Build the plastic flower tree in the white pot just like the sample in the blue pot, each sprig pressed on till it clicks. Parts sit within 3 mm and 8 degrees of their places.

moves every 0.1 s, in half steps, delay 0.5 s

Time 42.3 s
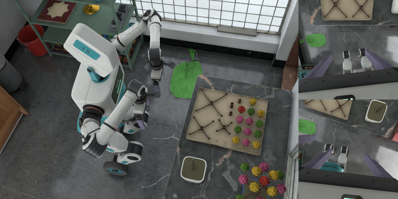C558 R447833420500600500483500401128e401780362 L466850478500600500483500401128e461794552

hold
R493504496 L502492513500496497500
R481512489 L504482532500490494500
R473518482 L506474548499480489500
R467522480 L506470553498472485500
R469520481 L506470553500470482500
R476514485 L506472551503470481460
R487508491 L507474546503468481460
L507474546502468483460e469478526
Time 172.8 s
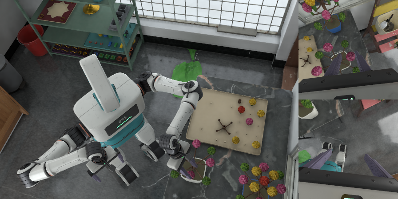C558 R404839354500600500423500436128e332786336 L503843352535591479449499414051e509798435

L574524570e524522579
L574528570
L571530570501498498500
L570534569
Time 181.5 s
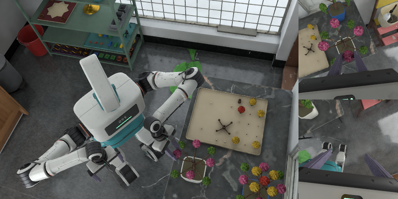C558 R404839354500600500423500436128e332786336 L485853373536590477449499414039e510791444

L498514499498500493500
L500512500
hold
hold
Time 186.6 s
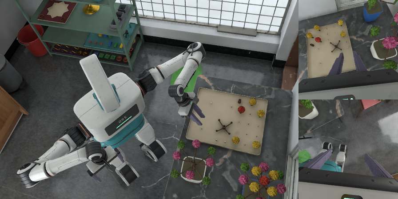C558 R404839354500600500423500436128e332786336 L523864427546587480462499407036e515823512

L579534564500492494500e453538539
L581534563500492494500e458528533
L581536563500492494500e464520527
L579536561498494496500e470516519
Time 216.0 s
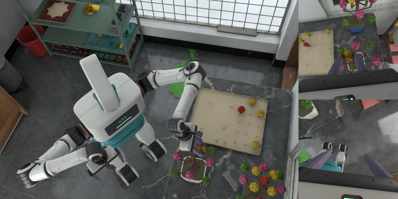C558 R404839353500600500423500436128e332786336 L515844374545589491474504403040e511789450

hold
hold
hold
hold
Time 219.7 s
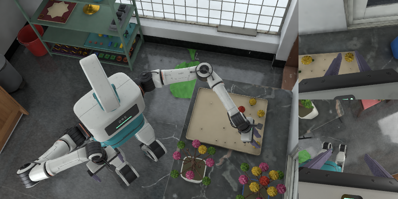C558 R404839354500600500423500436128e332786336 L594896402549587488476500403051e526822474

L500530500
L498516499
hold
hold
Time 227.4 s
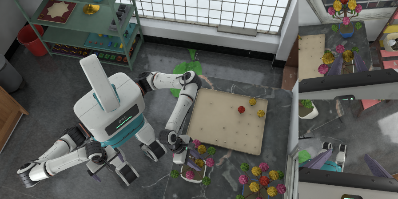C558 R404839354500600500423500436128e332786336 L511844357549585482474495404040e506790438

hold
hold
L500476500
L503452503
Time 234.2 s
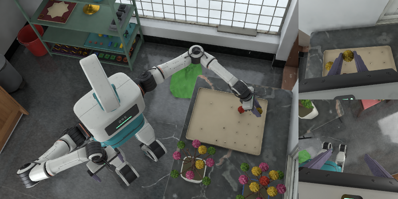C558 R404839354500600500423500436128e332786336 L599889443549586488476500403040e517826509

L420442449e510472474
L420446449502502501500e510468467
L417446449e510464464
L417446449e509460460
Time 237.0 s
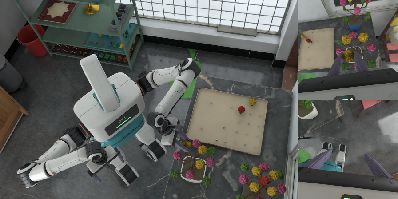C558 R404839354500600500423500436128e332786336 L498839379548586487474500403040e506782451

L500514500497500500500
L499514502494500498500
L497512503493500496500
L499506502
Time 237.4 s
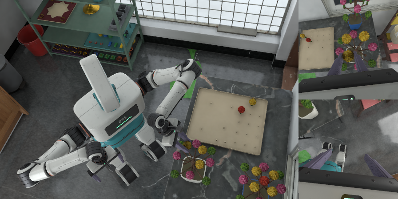C558 R404839354500600500423500436128e332786336 L498842379548587488474501403040e507783451

hold
hold
L500508500497500497500
L499514502493500496500
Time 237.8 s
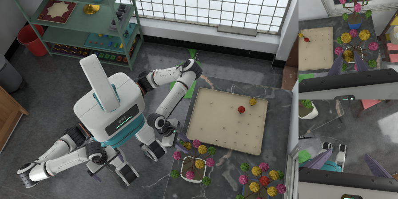C558 R404839354500600500423500436128e332786336 L498845380549585484474497403040e508784451

L500518500493500496500
L502524501496502499500
L503526500
L503528497502500501500
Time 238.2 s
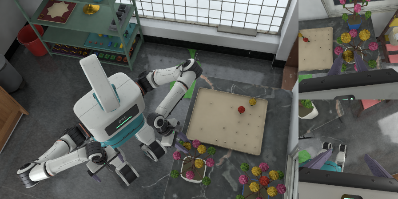C558 R404839354500600500423500436128e332786336 L498845380550585483474496403040e508784452

L503526497
L504524498
L504514498506502505500
L504502498511500509500
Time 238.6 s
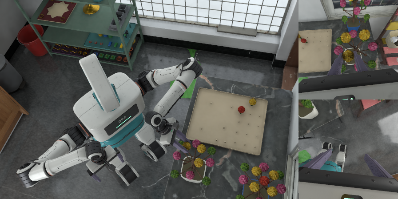C558 R404839354500600500423500436128e332786336 L497846380553582478473492404040e509784453

L505492494521500513500
L507488492527500515500
L504492495518500510500
L501498498
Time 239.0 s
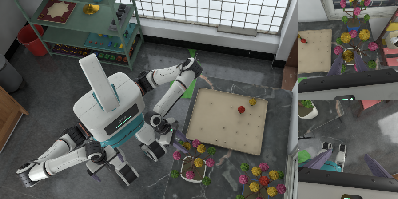C558 R404839354500600500423500436128e332786336 L497846380553582479474492404040e508784453

hold
hold
L502502501493500502500
L502506504486500501511e510500528
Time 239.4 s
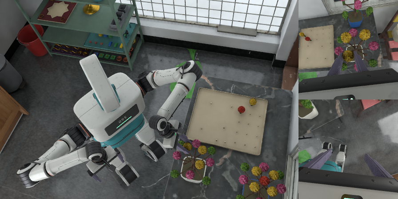C558 R404839353500600500423500436128e332786336 L498844379545589492474504404040e507785449

L500504503489500501500
hold
hold
hold
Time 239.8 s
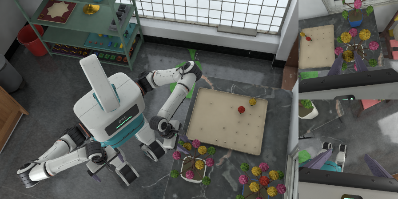C558 R404839353500600500423500436128e332786336 L498844379545589490474502404040e508785450

hold
hold
hold
L500476500
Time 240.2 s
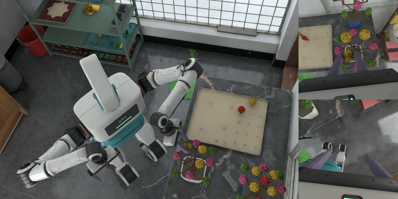C558 R404839354500600500423500436128e332786336 L498845379544588485474497404051e509785453

L503452503
L514438512
L529438525
L551466545
L569500560e529522573
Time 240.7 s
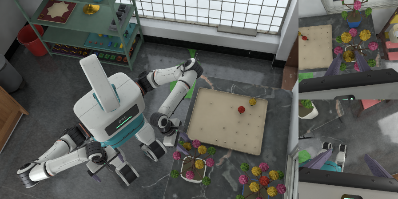C558 R404839354500600500423500436128e332786336 L498844379544588486474498404051e508784453

L578522566501498498500e532532579
L575528566e531542577
L574532564e526548576
L574536564
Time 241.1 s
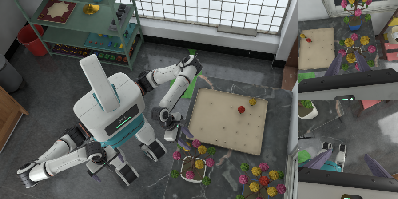C558 R404839354500600500423500436128e332786336 L503831383544588485473497404051e510783461

L574536564501498498500
L572538563
L572540563
L572540563500498497500
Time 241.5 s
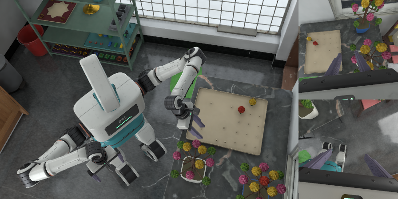C558 R404839354500600500423500436128e332786336 L519836398545588485474497403051e516792479

L571540562501498496500
L571542562
L574542562
L574542562
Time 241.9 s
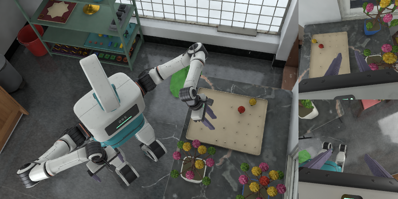C558 R404839354500600500423500436128e332786336 L535844412545588486475498403051e519806495

L571544562
L569544560501498496500
L571544562
L569546560
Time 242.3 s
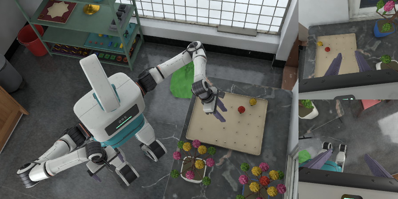C558 R404839354500600500423500436128e332786336 L551854426546588487475498403051e517819508

L569548560
L569548560
Re500500500 L568548559e487522515
L568550556e489522509
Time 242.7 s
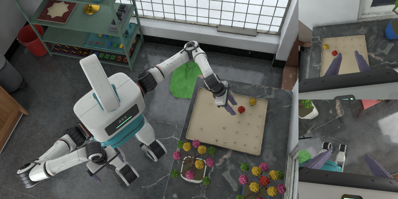C558 R404839354500600500423500436128e332786336 L567863440547587487476499403051e512828517

L568552556500498497500e493512508
L565554557
L557556550
L548556539
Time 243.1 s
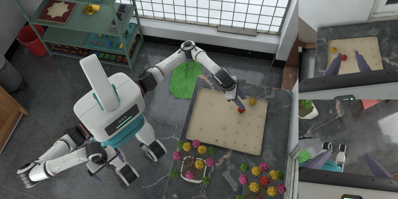C558 R404839354500600500423500436128e332786336 L582874454547587488476499403051e508833522

L528548522
L509536505
L501520498
hold
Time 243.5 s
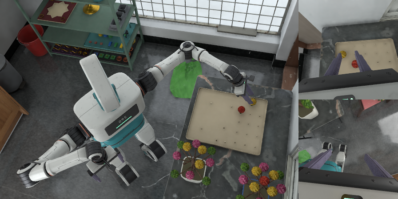C558 R404839354500600500423500436128e332786336 L597886466548587488476500403051e507835523

hold
hold
hold
L498516499
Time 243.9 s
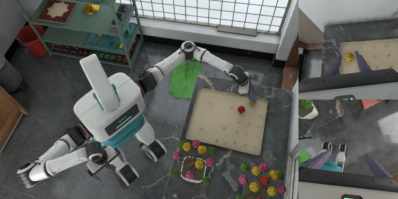C558 R404839354500600500423500436128e332786336 L602896471548587488476500403051e508834522

L500534497501502498500
L500546497
L500546500500500500500
L499540502
L500530500
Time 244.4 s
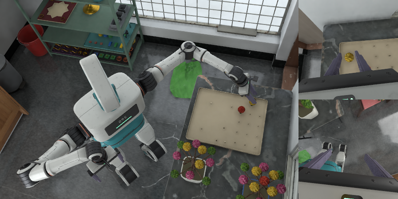C558 R404839354500600500423500436128e332786336 L602896470549587488477500403051e508834522

L500516500
L500504500
hold
L500500500500500500460
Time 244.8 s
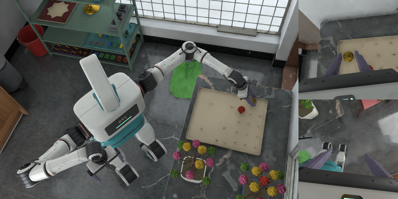C558 R404839354500600500423500436128e332786336 L602906470549587488476500403051e509833521

L498500499500500500460
L500500500500500500460
L500500500500500500460
L500500500500500500490
L500500500500500500490
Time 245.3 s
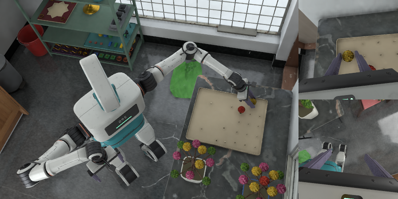C558 R404839354500600500423500436128e332786336 L602909470549586488476500403051e509833521

L500500500500500500490
hold
hold
hold
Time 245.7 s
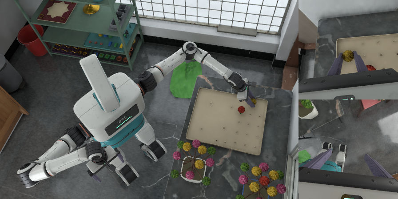C558 R404839354500600500423500436128e332786336 L602909470549586488476500403040e509833521

hold
L500476500
L497450497
L486430488
L476418476
L464416466
L454420455502502501500
L448426447
L444430443500502500500
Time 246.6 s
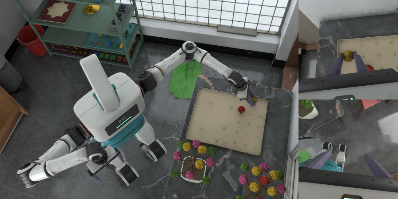C558 R404839354500600500423500436128e332786336 L601902470549586488476500403040e508834523

L441434440
L439438439500502503500
L438442438500504503500
L437444435
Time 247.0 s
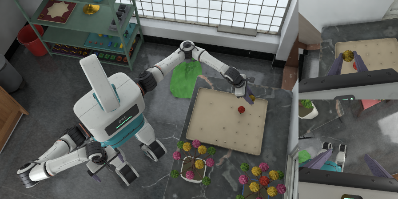C558 R404839354500600500423500436128e332786336 L592884461549586488475500403040e508833523

L435444435
L435446435500502500500
L435448435500504500500
L435450435499504502500
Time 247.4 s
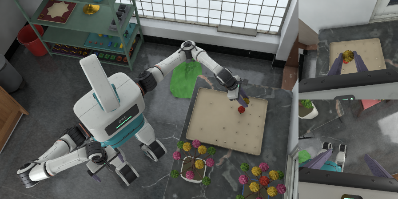C558 R404839354500600500423500436128e332786336 L580869448549586487474501403040e511830519

L433452434
L434452432502502501500e517448444
L434454432500504500500
L432454432
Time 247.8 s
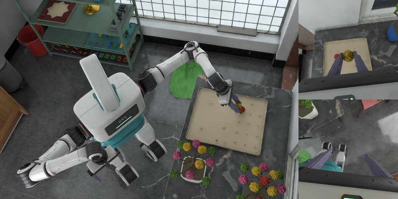C558 R404839354500600500423500436128e332786336 L565857434549586486472501404040e516823511

L430458434499504502500
L432458432
L433460431e492444424
L430462431500502500500
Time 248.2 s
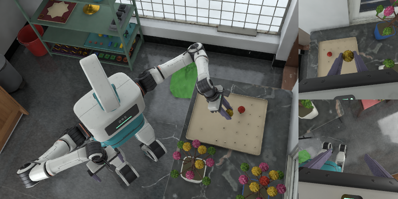C558 R404839354500600500423500436128e332786336 L551846419549586486470501404040e520812498

L429464430500504500500e477442426
L429466430e467438429
L429468430e461442429
L427472428499504502500e453444432
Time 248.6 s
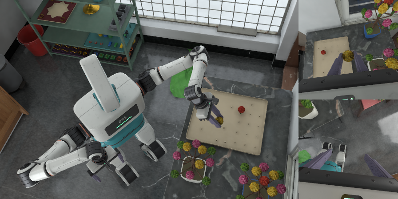C558 R404839354500600500423500436128e332786336 L536837404548586484469500405040e520801481

L428478427e450452430
L427486428e451466425
L426500427
L430516431498502499500
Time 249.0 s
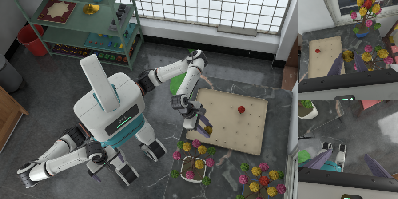C558 R404839354500600500423500436128e332786336 L520829388548586484467501405040e513787465

L447542446
L465560464
L483558483
L494544495
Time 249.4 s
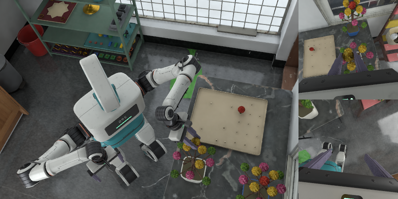C558 R404839354500600500423500436128e332786336 L504825372547587483466500406040e502779448

L498524499
hold
hold
hold
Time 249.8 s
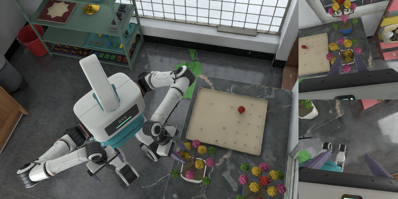C558 R404839354500600500423500436128e332786336 L494834362548586483466501406040e499782438

L500508500497500503500
L497516500495500506500
L497516500
L500514500499500502500
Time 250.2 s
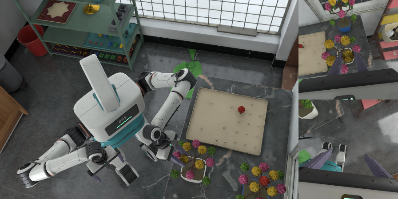C558 R404839354500600500423500436128e332786336 L493839361548586483465500406040e500783437

L500514500
L500514500501500498500
L500512500502500494500
L498510499504500493500
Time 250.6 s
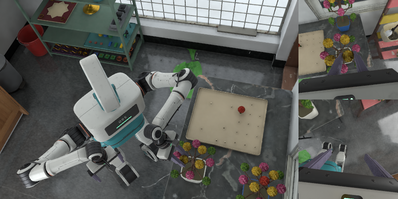C558 R404839354500600500423500436128e332786336 L493841361545587480465497406040e502784438

L498506499502500494500
hold
hold
hold
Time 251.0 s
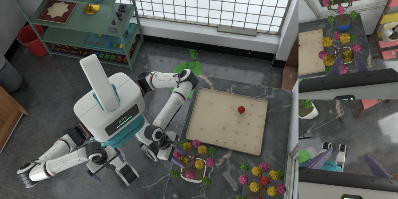C558 R404839354500600500423500436128e332786336 L493844361547586481466498406040e502785437

L500506500503500497500
L498512499504500493500
L500518500504500493500
L500522500504500495500
L502526501
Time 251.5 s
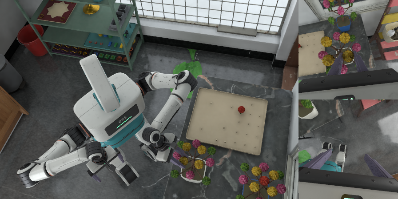C558 R404839354500600500423500436128e332786336 L493845361549585482465500406040e501785436

L502528501504500501500e500502497
L503526503
L504524501
L504512501502500507500
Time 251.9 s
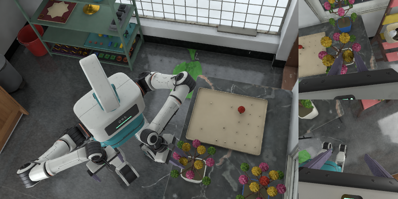C558 R404839354500600500423500436128e332786336 L492846361554583483466503406040e499784434

L503500503498500511500
L507492504492500522500
L509486505488500526500
L507490504490500518500
